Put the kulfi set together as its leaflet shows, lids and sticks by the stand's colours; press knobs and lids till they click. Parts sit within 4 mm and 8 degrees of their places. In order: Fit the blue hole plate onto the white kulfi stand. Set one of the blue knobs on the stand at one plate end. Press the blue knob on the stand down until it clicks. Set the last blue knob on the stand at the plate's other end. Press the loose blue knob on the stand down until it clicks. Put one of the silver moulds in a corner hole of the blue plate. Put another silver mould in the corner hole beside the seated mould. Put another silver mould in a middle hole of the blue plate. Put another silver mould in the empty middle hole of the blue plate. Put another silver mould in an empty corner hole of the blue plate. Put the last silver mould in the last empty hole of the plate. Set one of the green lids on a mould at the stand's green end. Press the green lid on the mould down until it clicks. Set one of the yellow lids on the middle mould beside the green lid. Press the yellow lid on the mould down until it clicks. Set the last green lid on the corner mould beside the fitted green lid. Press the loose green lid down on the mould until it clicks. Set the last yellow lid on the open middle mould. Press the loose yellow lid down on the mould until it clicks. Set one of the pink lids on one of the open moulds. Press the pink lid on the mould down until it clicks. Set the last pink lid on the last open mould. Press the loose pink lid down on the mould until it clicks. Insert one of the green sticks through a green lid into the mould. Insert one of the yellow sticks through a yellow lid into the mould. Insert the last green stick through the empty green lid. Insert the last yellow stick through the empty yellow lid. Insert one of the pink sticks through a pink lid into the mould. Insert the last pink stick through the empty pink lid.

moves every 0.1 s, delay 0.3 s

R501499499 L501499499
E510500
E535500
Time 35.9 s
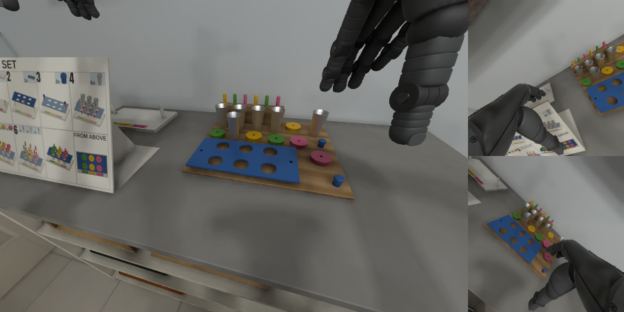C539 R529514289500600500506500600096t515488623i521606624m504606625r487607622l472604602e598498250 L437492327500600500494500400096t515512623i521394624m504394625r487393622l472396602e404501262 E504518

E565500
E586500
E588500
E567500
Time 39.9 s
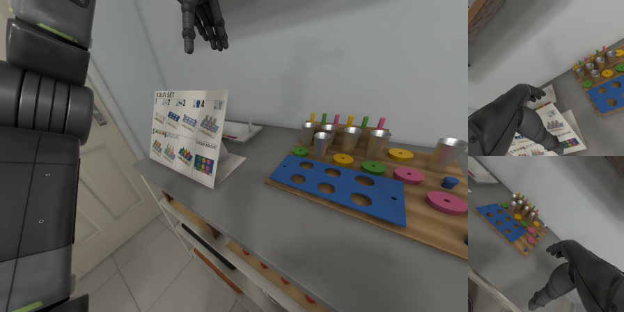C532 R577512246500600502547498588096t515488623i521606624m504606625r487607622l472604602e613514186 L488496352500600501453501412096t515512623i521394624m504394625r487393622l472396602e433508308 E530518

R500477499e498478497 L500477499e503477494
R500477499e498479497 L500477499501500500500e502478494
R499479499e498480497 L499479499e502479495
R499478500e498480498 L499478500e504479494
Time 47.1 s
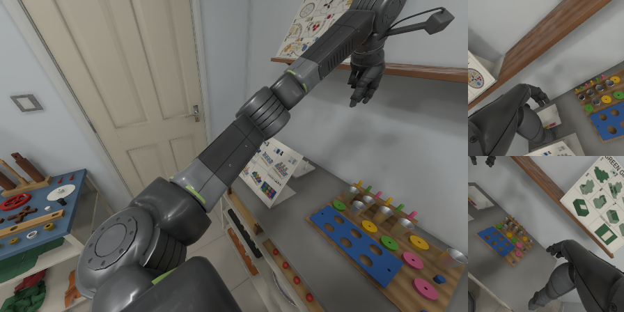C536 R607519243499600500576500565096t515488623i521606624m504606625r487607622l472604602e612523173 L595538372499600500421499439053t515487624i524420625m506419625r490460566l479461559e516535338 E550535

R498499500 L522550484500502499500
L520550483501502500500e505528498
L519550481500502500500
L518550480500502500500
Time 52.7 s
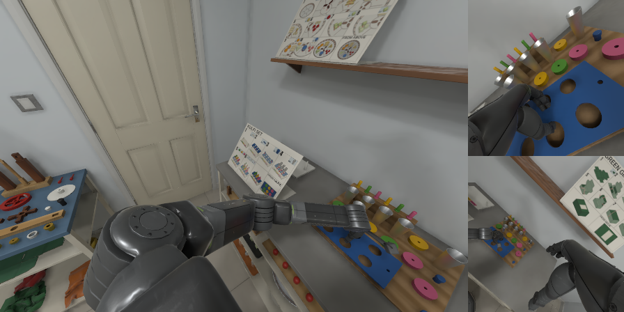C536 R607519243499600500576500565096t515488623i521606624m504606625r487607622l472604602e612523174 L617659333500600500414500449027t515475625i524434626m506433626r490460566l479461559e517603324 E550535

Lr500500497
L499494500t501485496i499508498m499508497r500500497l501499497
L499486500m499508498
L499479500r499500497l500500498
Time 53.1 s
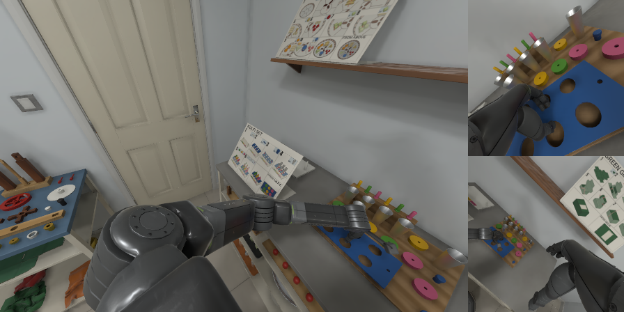C536 R607519243499600500576500565096t515488623i521606624m504606625r487607622l472604602e612523174 L617659333500600500414500449026t515474624i524433625m507433625r491460564l479461557e516603324 E550535

L499475500r499500497l500500498e501490508
L499477500
L499481501m500508497r500499497l500499498
L499488500
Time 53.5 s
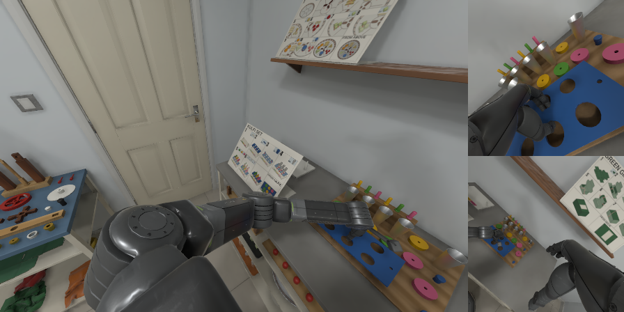C536 R607519243499600500576500565096t515488623i521606624m504606625r487607622l472604602e612523174 L617654333500600500414500449025t515474624i524433625m506433625r490460560l479461554e516602325 E550535

hold
L498497499r500499499l500499499
hold
hold
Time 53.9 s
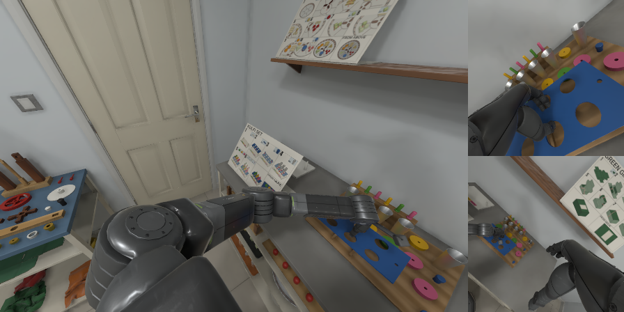C536 R607520243499600500576500565096t515488623i521606624m504606625r487607622l472604602e612523174 L617648333500600500414500449025t515474624i524433625m506433625r490459557l479460552e516599327 E550535

L499489500r500498499
L499479500
L499467501
L499461501
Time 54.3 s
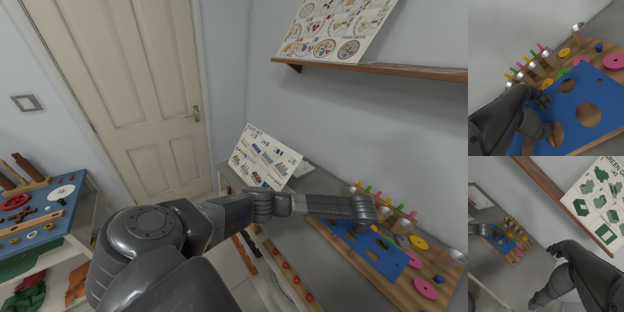C536 R607520243499600500576500565096t515488623i521606624m504606625r487607622l472604602e612523174 L617648333500600500414500449025t515474624i524433625m507433625r490458556l478459551e516599328 E550535

L499461500
L498466500
L498475500
L499480501e503489504
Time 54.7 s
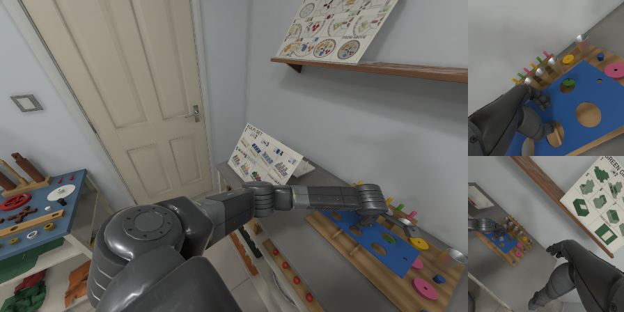C536 R607520243499600500576500565096t515488623i521606624m504606625r487607622l472604602e612523174 L617635333500600500414500449025t515474624i524433625m507433625r490457556l478459551e517595330 E550535

L499489500
hold
hold
hold
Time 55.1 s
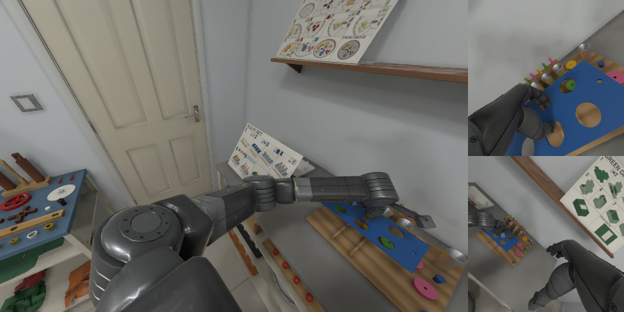C536 R607520243499600500576500565096t515488623i521606624m504606625r487607622l472604602e612523174 L617626333500600500414500449025t515474624i524433625m507433625r490457556l478459551e518591332 E550535

B500502498
B499507493
B497515486
B496523478
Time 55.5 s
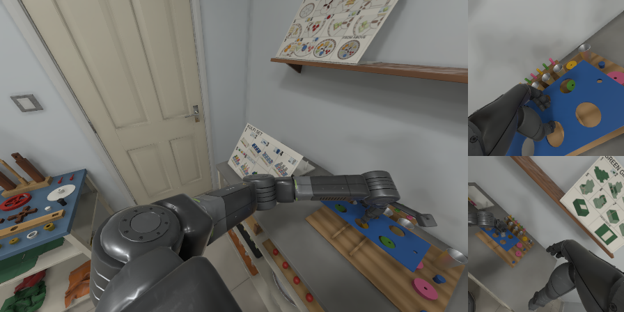C536 R607520243499600500576500565096t515488623i521606624m504606625r487607622l472604602e612523174 L617625333500600500414500449025t515474624i524433625m507433625r490457556l478459551e518590332 E550535

B495531470
L496498501 B495539462
B494546456
B493552450
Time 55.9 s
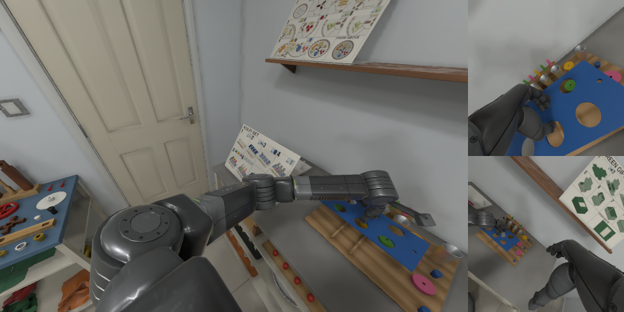C536 R606520244499600501576500565096t515488623i521606624m504606625r487607622l472604602e613523175 L616625334500600500414500449025t515474624i524433625m507433625r490457556l478459551e516590332 E550535

B492557445
B493561441
B492566437
B492568435
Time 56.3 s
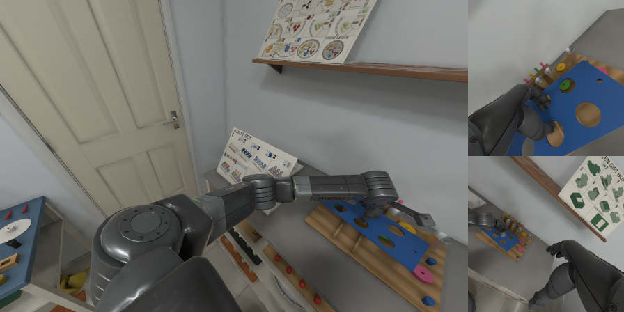C536 R607520244499600500576500565096t515488623i521606624m504606625r487607622l472604602e612523175 L616625334500600500414500449025t515474624i524433625m507433625r490457556l478459551e517590333 E550535

B492570433
B492570432
B492570433
B492570433
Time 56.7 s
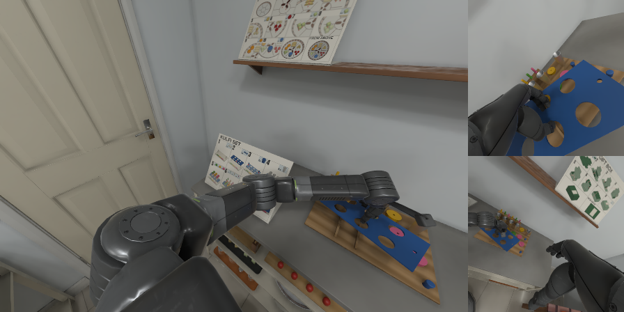C536 R607520244499600500576500565096t515488623i521606624m504606625r487607622l472604602e617523175 L617625334500600500414500449025t515474624i524433625m507433625r490457556l478459551e518590331 E550535

B492567435
B492564438
B492562441
B493556447
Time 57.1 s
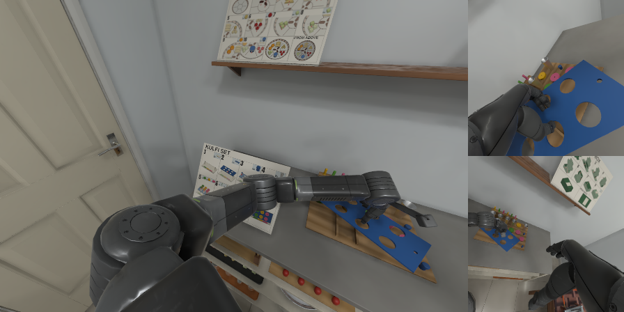C536 R608519243499600500576500565096t515488623i521606624m504606625r487607622l472604602e617523174 L617625333500600500414500449025t515474624i524433625m507433625r490457556l478459551e519590330 E550535

B494551451
B494545456
B494537464
B495530471
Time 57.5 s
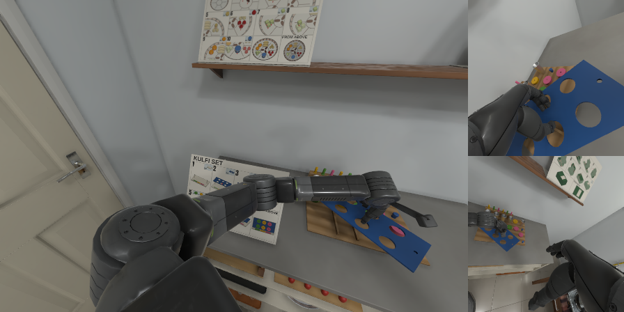C536 R608519243500600500576500565096t515488623i521606624m504606625r487607622l472604602e616523174 L617625333500600500414500449025t515474624i524433625m507433625r490457556l478459551e519590330 E550535

B497522479
B498515486
B499506494
hold
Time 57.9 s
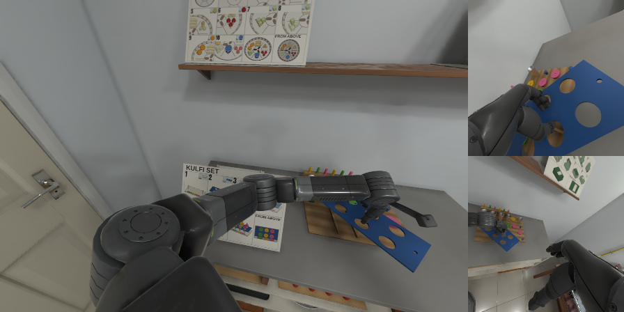C536 R608519243500600500576500565096t515488623i521606624m504606625r487607622l472604602e615523173 L617625333500600499414500449025t515474624i524433625m507433625r490457556l478459551e519590331 E550535

hold
hold
hold
hold
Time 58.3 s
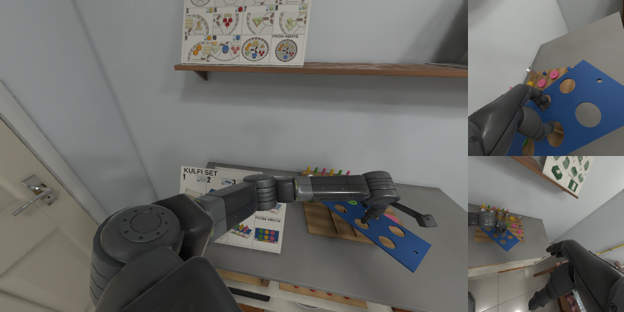C536 R607520243499600500576500565096t515488623i521606624m504606625r487607622l472604602e613523173 L617625333500600499414500449025t515474624i524433625m507433625r490457556l478459551e518590332 E550535

hold
hold
hold
hold
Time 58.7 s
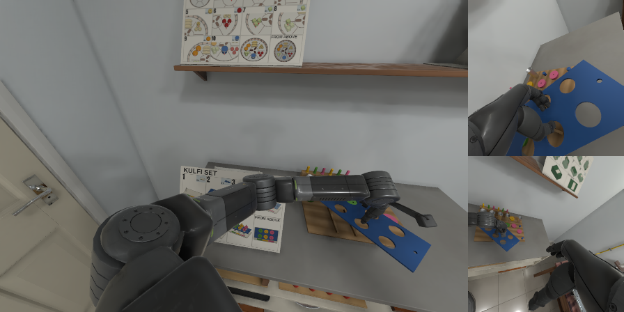C536 R607519243499600500576500565096t515488623i521606624m504606625r487607622l472604602e612523174 L617625333500600500414500449025t515474624i524433625m507433625r490457556l478459551e518590332 E550535

hold
Le500495503
Le499485509
Le499475513
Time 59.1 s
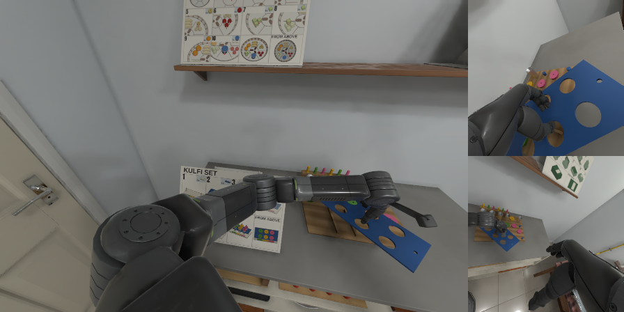C536 R607520243499600500576500565096t515488623i521606624m504606625r487607622l472604602e612523174 L617625333500600500414500449025t515474624i524433625m507433625r490457556l478459551e518590332 E550535

Le500472512
Le500470511
Le502470509
Le502470507
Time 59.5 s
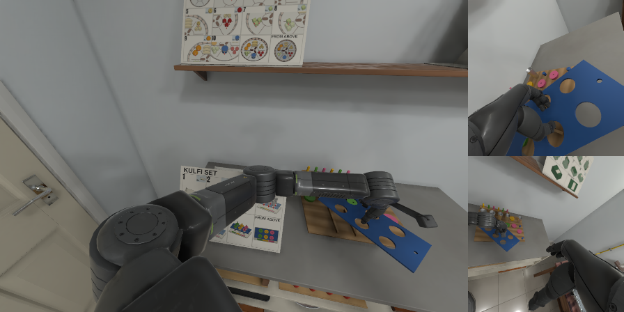C536 R607519243499600500576500565096t515488623i521606624m504606625r487607622l472604602e612523174 L617625333500600500414500449025t515474624i524433625m507433625r490457556l478459551e518585335 E550535

Le504471504
Le505468502
Le505469500
L499497500e505469498
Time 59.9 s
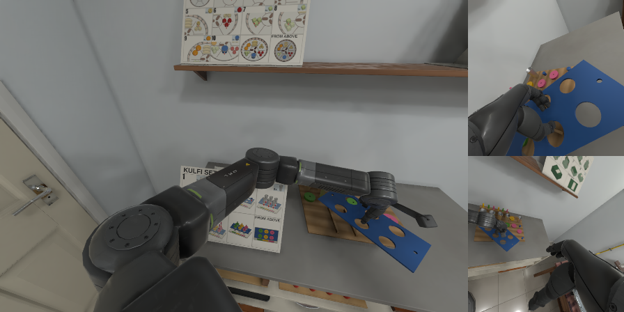C536 R607519243499600500576500565096t515488623i521606624m504606625r487607622l472604602e612523174 L617625333500600500414500449025t515474624i524433625m507433625r490457556l478459551e518570339 E550535

Re500500499 Le507469495
Le508471493
Le508474492
hold
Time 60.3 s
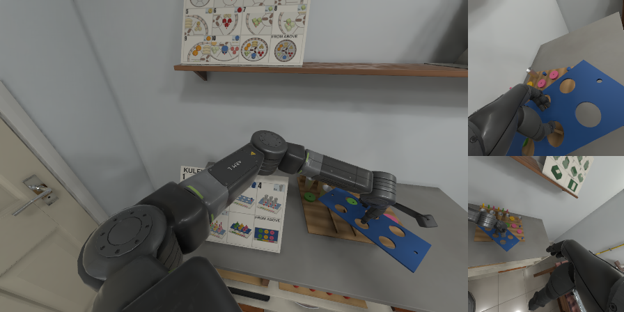C536 R607519243499600500576500565096t515488623i521606624m504606625r487607622l472604602e612523174 L617625333500600500414500449025t515474624i524433625m507433625r490457556l478459551e520560339 E550535

hold
hold
hold
L493499511500498500500
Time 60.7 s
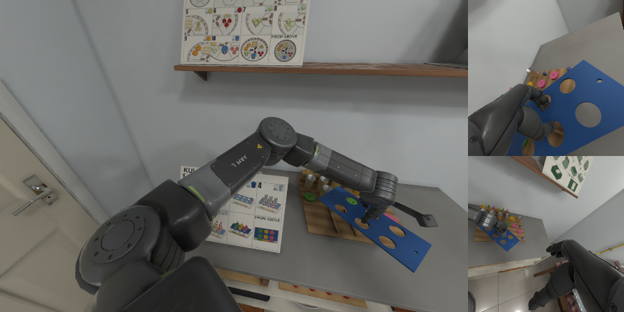C536 R607519243499600500576500565096t515488623i521606624m504606625r487607622l472604602e612523173 L617625333500600500414500449025t515474624i524433625m507433625r490457556l478459551e522551337 E550535

L486499523500496500500e490498509
L479499537500494500500e483497514
L475499544500492499500e478498517
L471501549500491500500e475501518
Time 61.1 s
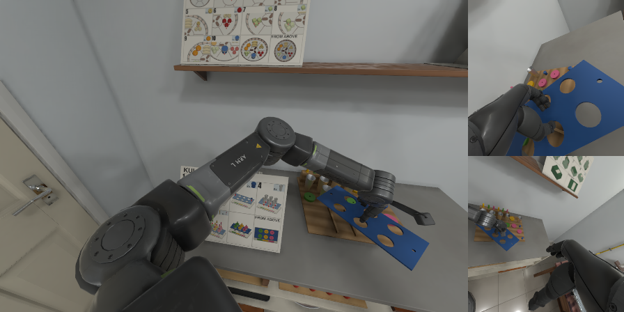C536 R607520243499600500576500565096t515488623i521606624m504606625r487607622l472604602e612523174 L614626337500600500416499446025t515474624i524433625m507433625r490457556l478459551e520551339 E550535

L470501548500491500500e475499516
L468501547500491500500m499509496e476499515
L467500545500491500500
L465500545500491500500
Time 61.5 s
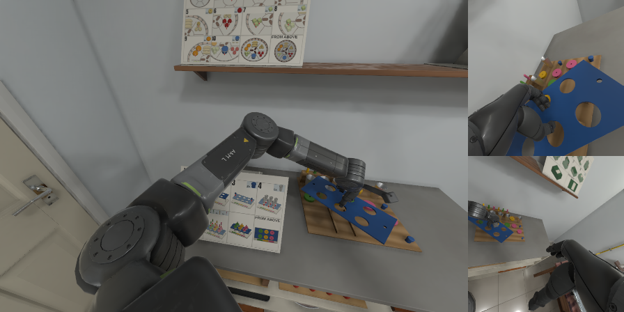C536 R607520243499600500576500565096t515488623i521606624m504606625r487607622l472604602e612523173 L606626353500600500421500438025t515474624i524433625m507433625r490457556l478459551e513550344 E550535

L464500544500491500500
L462501543500491500500e474499511
L461501542501491500500
L461500540501491500500
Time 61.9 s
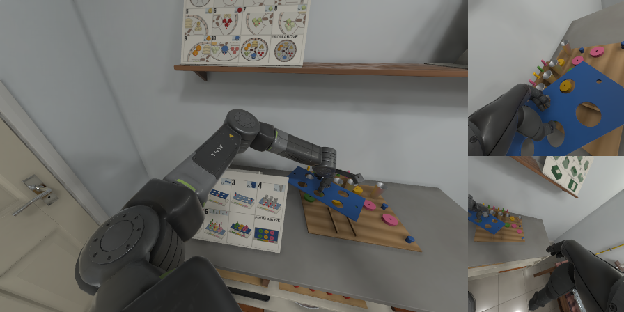C536 R607519243499600500576500565096t515488623i521606624m504606625r487607622l472604602e612523173 L592627372500600499430500429025t515474624i524434625m506434625r490457556l478459551e502550350 E550535

L459500539500491500500
L457500537500491500500e471500507
L456501536500491500500e472501506
L456500535501491500500e474501505
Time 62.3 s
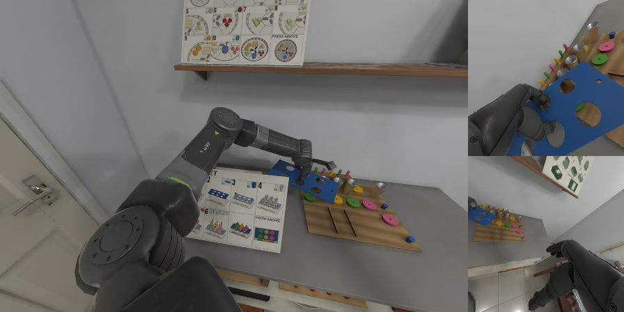C536 R607519243499600500576500565096t515488623i521606624m504606625r487607622l472604602e612523173 L577628388500600500440500420025t516474624i524434625m506434625r490457556l478459551e490550354 E550535

L455501534500491500500e474502504
L454501533500490500500
L454501531500490500500e471508502
L452501530501489501500e471509501
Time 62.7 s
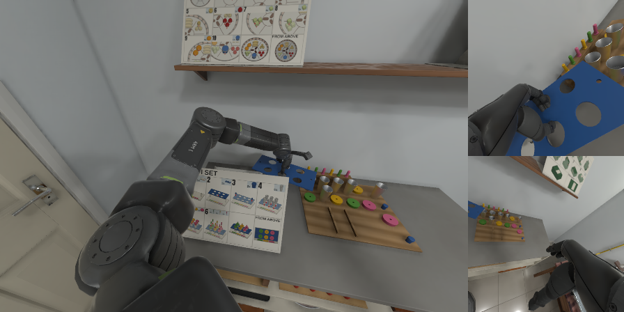C536 R607519243499600500576500565096t515488623i521606624m504606625r487607622l472604602e613523173 L559629403500600500450500413025t516474624i524434625m506434625r490457556l478459551e479551356 E550535

L452501527500489501500
L450500525500490500500
L449501520500492500500
L447500513501493500500
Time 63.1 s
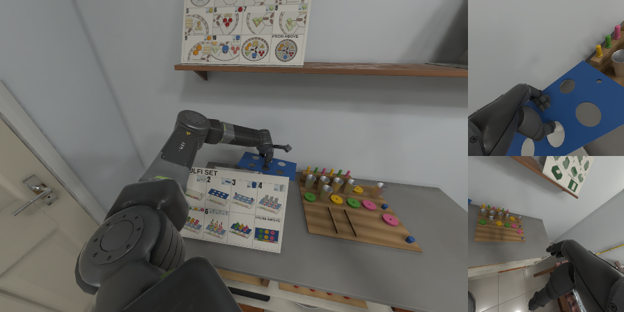C536 R607519243500600500576500565096t515488623i521606624m504606625r487607622l472604602e613523173 L540630416500600500463500407025t516474624i524434625m506434625r490457556l478459551e467553357 E550535

L446501506501493500500
L449502500500492500500e465499492
L457503497500493500500
L470507496500495500500
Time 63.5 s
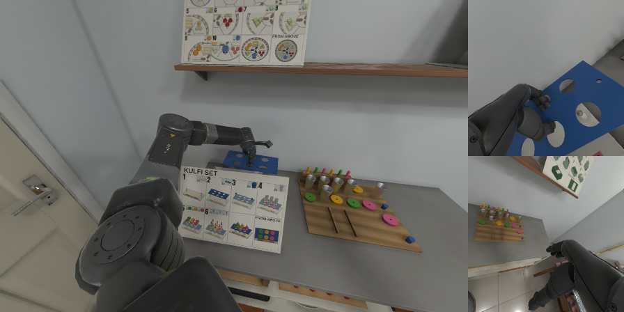C536 R607520243499600500576500565096t515488623i521606624m504606625r487607622l472604602e613523173 L519631423500600500474500403025t516474624i524434625m506434625r490457556l478459551e454555356 E550535

L481511497
L492511498
L498508499
L500505499
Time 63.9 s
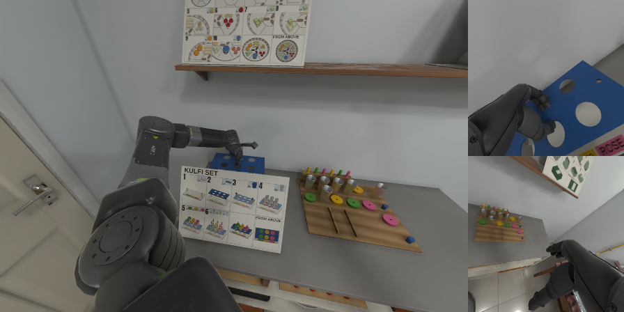C536 R608519243500600500576500565096t515488623i521606624m504606625r487607622l472604602e613523173 L504634423501600500483500401025t516474624i524434625m506434625r490457556l478459551e442556353 E550535

L500503499t500485496m500507497
hold
L500499498
hold
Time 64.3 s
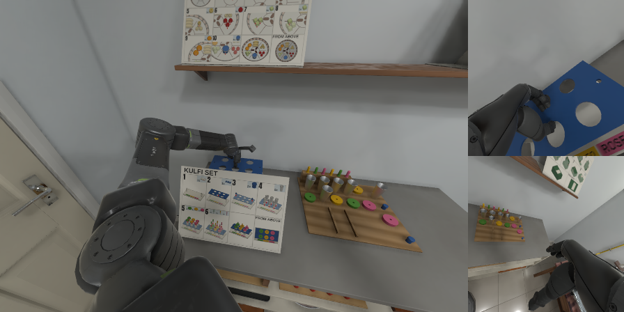C536 R608520243499600500576500565096t515488623i521606624m504606625r487607622l472604602e613523173 L502638423500600500483500401025t516474624i524434625m506434625r490457556l478459551e441557352 E550535

hold
L501498499
hold
hold
hold
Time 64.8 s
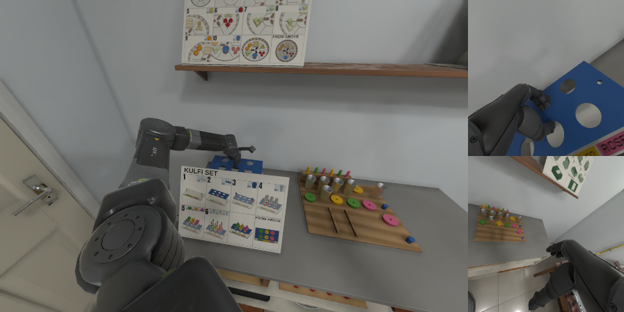C536 R608519243500600500576500565096t515488623i521606624m504606625r487607622l472604602e613523173 L502639423500600500483500401025t515474624i524434625m506434625r490457556l478459551e442557353 E550535

hold
L501498497
hold
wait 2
L501501498
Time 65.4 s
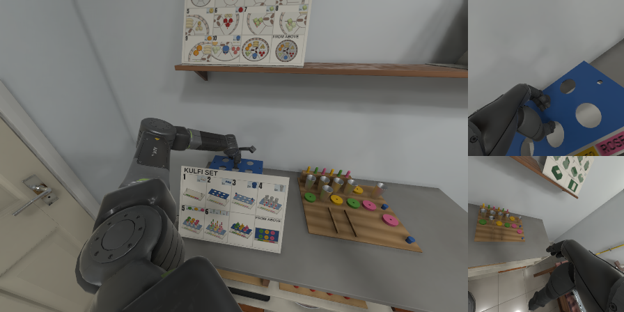C536 R608519243500600500576500565096t515488623i521606624m504606625r487607622l472604602e613523173 L503639422500600500483500401025t515474624i524434625m506434625r490457556l478459551e442557353 E550535

L502505498500500499500
L502508498
L502507498500499499500
L501503498500499499500
hold
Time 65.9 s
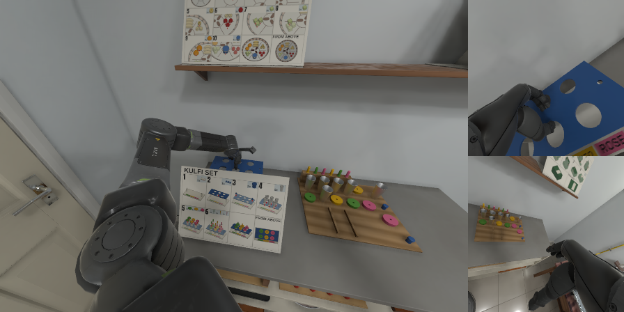C536 R608519243500600500576500565096t515488623i521606624m504606625r487607622l472604602e613523173 L503640422501600500483500401025t515474624i524434625m506434625r490457556l478459551e443558353 E550535

hold
L500498499
hold
hold
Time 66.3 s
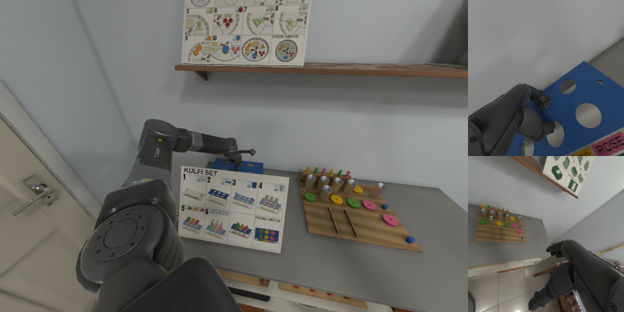C536 R608519243500600500576500565096t515488623i521606624m504606625r487607622l472604602e613523173 L503642422502600500484500401025t515474624i524434625m506434625r490457556l478459551e443558353 E550535

hold
L500498500
hold
L499497500
L500497499
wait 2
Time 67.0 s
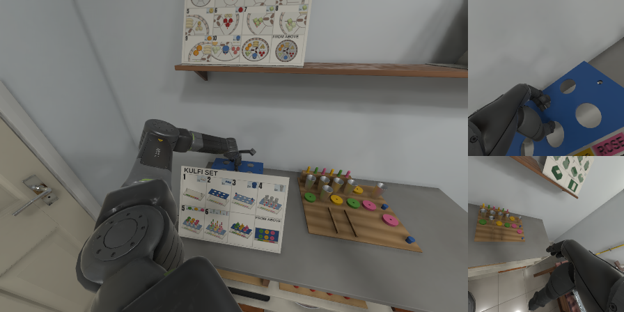C536 R608519243500600500576500565096t515488623i521606624m504606625r487607622l472604602e613523173 L503643423502600500484500401025t515474624i524434625m506434625r490457556l478459551e444559353 E550535

L500501499
L499504499
L499505499
L500503499
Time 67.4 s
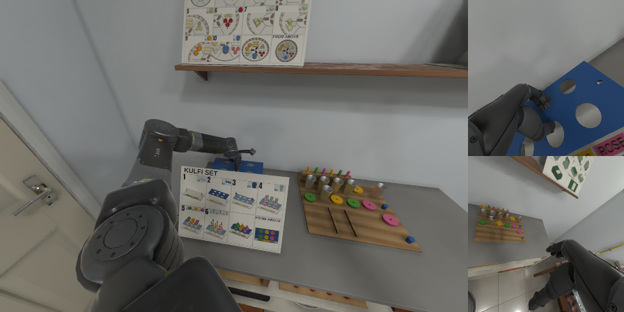C536 R608519243500600500576500565096t515488623i521606624m504606625r487607622l472604602e613523173 L503642423502600500484500401025t515474624i524434625m506434625r490457556l478459551e443559353 E550535

hold
L500499498
hold
hold
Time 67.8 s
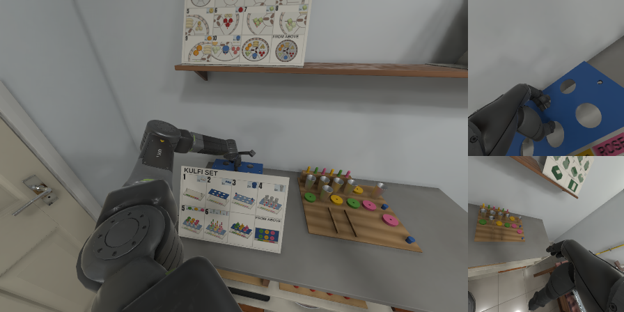C536 R608519243500600500576500565096t515488623i521606624m504606625r487607622l472604602e613523173 L503645423502600500484500401025t515474624i524434625m506434625r490457556l478459551e444559353 E550535

hold
L500501499
L500504498
L500506498
L500505498
L500503498
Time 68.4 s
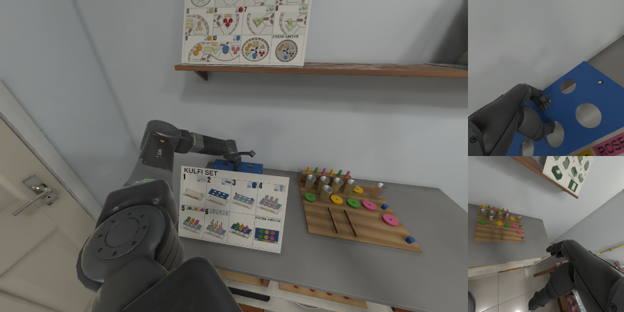C536 R608519243500600500576500565096t515488623i521606624m504606625r487607622l472604602e613523173 L503645423502600500484500401025t515474624i524434625m506433625r490457556l478459551e445560354 E550535

hold
Lt502485497i499508498m500508498
hold
hold
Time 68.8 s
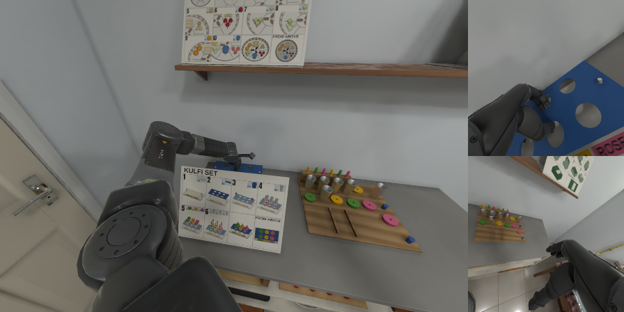C536 R608519243500600500576500565096t515488623i521606624m504606625r487607622l472604602e613523173 L503648423502600500484500401025t515474624i524434625m506433625r490457556l478459551e446561354 E550535

hold
Lt501489498i499507499m500506498
Lt500496499i500502499m500502499
Lt500501500i500499500m500499500
Lt500501500i500499500m500499500
Lt500502500i500498500m500498500
Lt500502500i500498500m500498500
Lt500505500i500495500m500495500r500501501l500501501
Lt500509500i500492500m500491500r500501502l501502503
Li500493500r500502506l501502505
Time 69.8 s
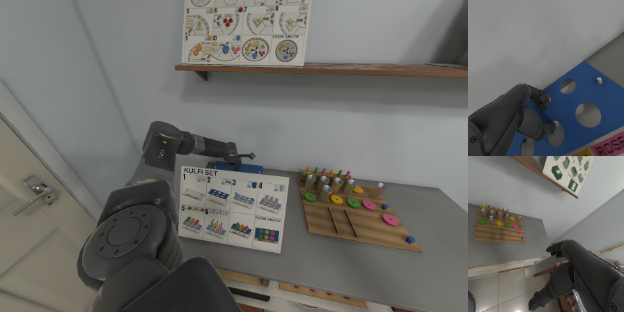C536 R608520243500600500576500565096t515488623i521606624m504606625r487607622l472604602e613523173 L503648423502600500484500401030t515476625i524431625m507430626r490457556l478459551e446561354 E550535

Lr500501504
L500499499t500501500r500503504
Lr500502503l500500502
L500497499r500501503
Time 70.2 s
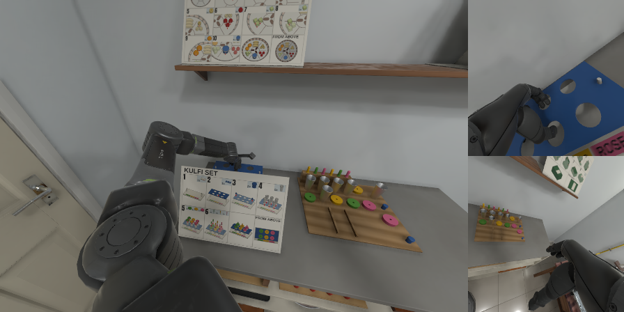C536 R608519243500600500576500565096t515488623i521606624m504606625r487607622l472604602e613523173 L503648423502600500484500401047t515484625i524423626m507422626r490459560l479461555e446561354 E550535

L500487499l500500502
L500475499t500497500i500503500m500504500r500499503l500500503
L499464498500498500500t500495500i500505500m500506500
L499458498500495500500t500495500i500505500m500506500
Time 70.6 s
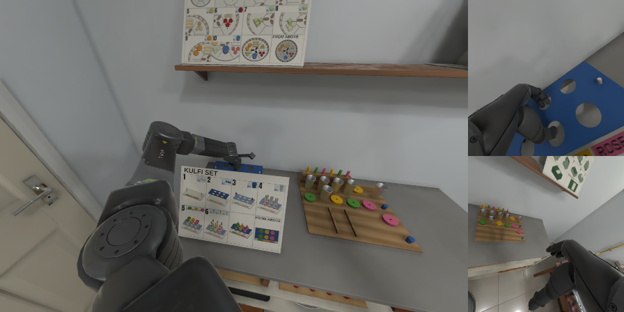C536 R608519243500600500576500565096t515488623i521606624m504606625r487607622l472604602e613523173 L503648423502600500484500401048t515485625i524422626m507421626r490461564l479461557e446561354 E550535

L499460498500489500500t500495500i500506500m500506500
L500465498500484500500t500495500
L499470497500482500500t500497499i500502499m500502499r500500499l500500499
L499471497500482500500t500492498i499504499m499505498r500500498l501500498
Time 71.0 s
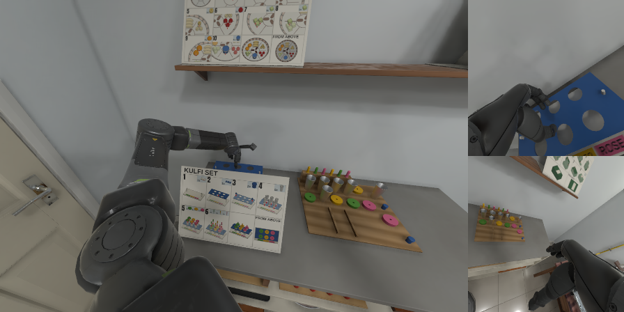C536 R608519243500600500576500565096t515488623i521606624m504606625r487607622l472604602e613523173 L503634423502600500489500401038t515480625i524427626m507427626r490460566l478461560e441558352 E550535

L500473497500483500500t500499500i500501500m499500500r499500500l501500500e508489502
L500477498500486500500i500500501m500499501e507491502
L500482498500490501500r500500501l500500501e507494502
L499488498500492501500i500499500
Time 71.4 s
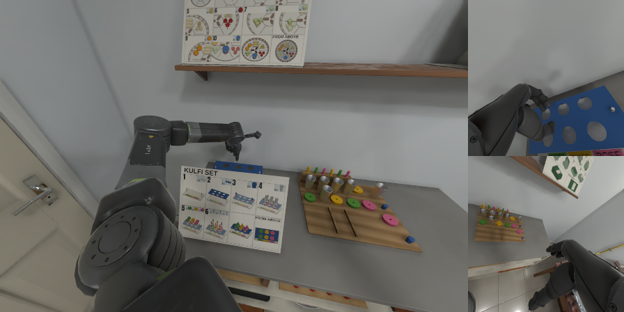C536 R608519243500600500576500565096t515488623i521606624m504606625r487607622l472604602e613523173 L502621422503600501516500401025t515473624i523432625m506433624r490460565l479461559e441554352 E550535

L499493499
hold
L500498499
hold
